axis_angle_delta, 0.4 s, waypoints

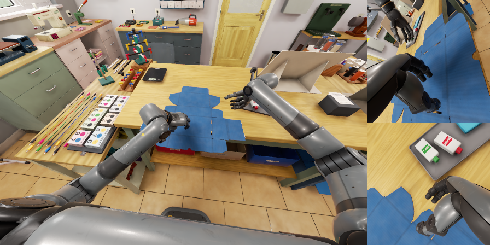R 712 -198 94, 27 76 -59, 31 -65 -69, 57, tips 17 10 124, 27 83 125, 6 84 124, -16 84 121. L 508 76 52, 28 8 -96, -48 87 -7, 52, tips 17 -13 123, 27 -81 125, 6 -81 125, -16 -81 121. Base. Head 7 50. Camera 126 8 562, 63 7 -77, 11 -99 0

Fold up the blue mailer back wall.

right position: 3.1 0.2 0.1; rotation: 0.53 0.12 -0.84 24.4; gripper: 5.6; thumb: 0.0 0.0 0.0; index: 0.0 0.1 -0.1; middle: 0.0 0.0 0.0; ring: 0.0 0.0 0.0
left position: -2.9 -3.6 -0.4; rotation: 0.13 -0.32 -0.94 17.7; gripper: 5.2; thumb: 0.0 0.0 0.0; index: 0.0 0.0 0.0; middle: 0.0 0.0 0.0; ring: 0.0 0.0 0.0
base: 0.0 0.0 -0.1
